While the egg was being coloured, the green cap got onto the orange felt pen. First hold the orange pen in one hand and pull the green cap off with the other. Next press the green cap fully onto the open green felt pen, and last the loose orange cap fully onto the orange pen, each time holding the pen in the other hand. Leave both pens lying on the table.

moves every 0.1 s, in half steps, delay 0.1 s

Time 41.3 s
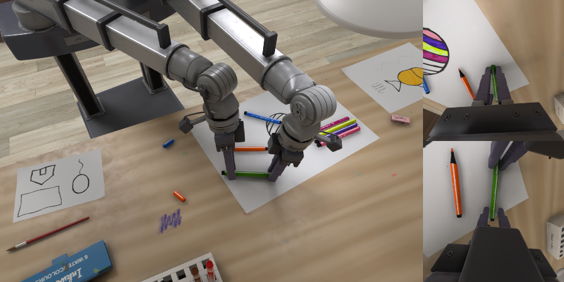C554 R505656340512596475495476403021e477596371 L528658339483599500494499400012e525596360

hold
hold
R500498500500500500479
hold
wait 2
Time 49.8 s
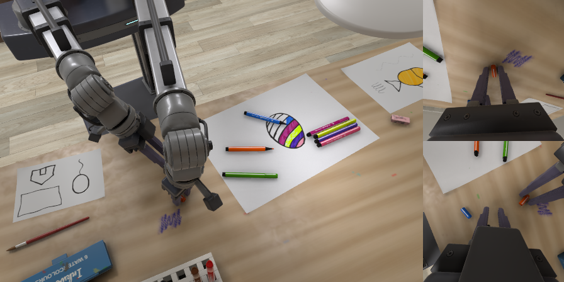C554 R466653347543590497494500400021e425596370 L474658325487599511434500425022e476596343

L500500500493500494500
hold
hold
L500498500500500500478
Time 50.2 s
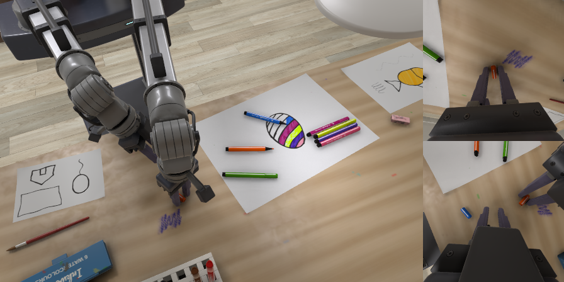C554 R466653347543590497494500400021e425596370 L474659325494600505434500425022e473596346

hold
hold
hold
hold
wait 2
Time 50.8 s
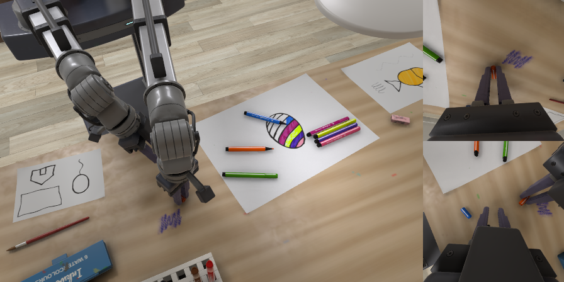C554 R466653347543590497494500400021e425596370 L474659325494600505434500425012e473596346

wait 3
L499498502501500502500
L499496502507500506500
L499492502513500514500
R502498501 L499488502519500522500
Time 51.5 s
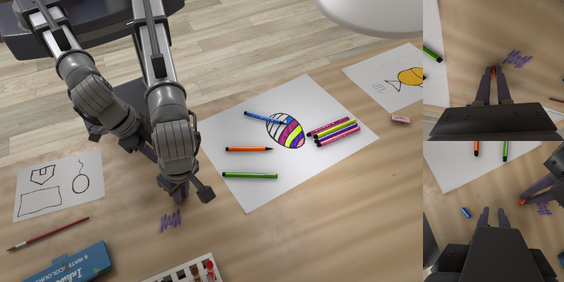C554 R466653347543590497494500400021e425596370 L474658325492599507434500425012e474596345

R512498503 L499482502522500525500
R525498507 L500478500524500525500
R550498514 L507476504521498522500
R573498520500498500500 L519478507516494519500
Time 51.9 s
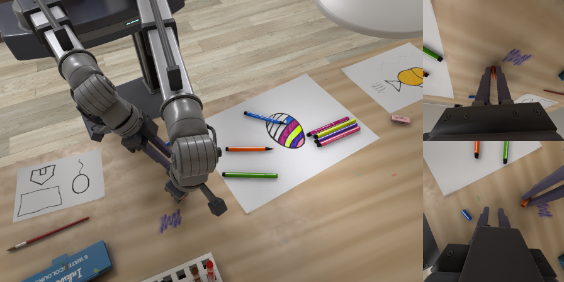C554 R468653348543590497494500400021e427596370 L474656325477595521434500425012e482596337

R595498526 L541486515509488513500
R606498529500498500500 L566492522503480505500
R610498530 L588496528499474502500
R608498530502498501500 L601496532500470500500
